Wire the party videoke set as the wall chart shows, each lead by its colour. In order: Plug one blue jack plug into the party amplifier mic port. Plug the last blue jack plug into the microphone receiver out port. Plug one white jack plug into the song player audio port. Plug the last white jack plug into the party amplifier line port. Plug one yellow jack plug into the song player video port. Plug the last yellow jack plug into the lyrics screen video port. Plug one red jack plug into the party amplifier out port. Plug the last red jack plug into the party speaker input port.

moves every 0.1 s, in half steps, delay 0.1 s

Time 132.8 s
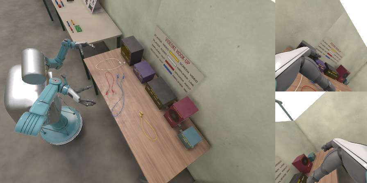C559 R455696351591525533534500406096t515488623i521606624m504606625e402665293 L424729477566506425425510435096t515512623i521394624m504394625e334790482

hold
R500502500 L500502500
Re511494504 Le494496491
R502502500e520486506 L500502500e490488482
Re524482510 Le487484476
R500502500e527482511 Le485482474
Re527482511 Le485480476
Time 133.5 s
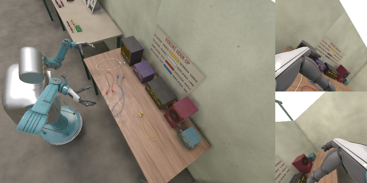C559 R455696351591525533534500406096t515488623i521606624m504606625e405663294 L423729477566506425425510435096t515512623i521394624m504394625e332787479

R500500500e522484510 L500500500e488480478
Re518490507 L500498500e491484483
R500498500 Le497490493
R500500500
hold
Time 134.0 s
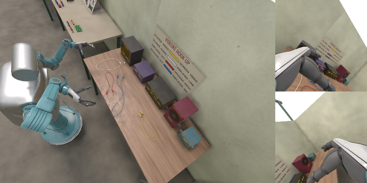C559 R455696351591525533534500406096t515488623i521606624m504606625e411660296 L424729477566506425425510435096t515512623i521394624m504394625e329783474

hold
hold
R498494500 L498496500
R498484500e498486498 L498484500e485478509
R496468499e493472497 L498466498e474456515
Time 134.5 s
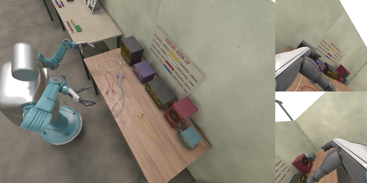C559 R455695351591526533534500406096t515488623i521606624m504606625e410659296 L423729477566506425425510435096t515512623i521394624m504394625e329783474

R495454497e491462496 L496452499500500498500e475442517
R498446498500500498500e489460494 L498446498e481440518
R500450500e489460496 L500450500e487442515
R500456500e491462498 L500456502e488448511
R500462502e496464499 L500462500e489452506
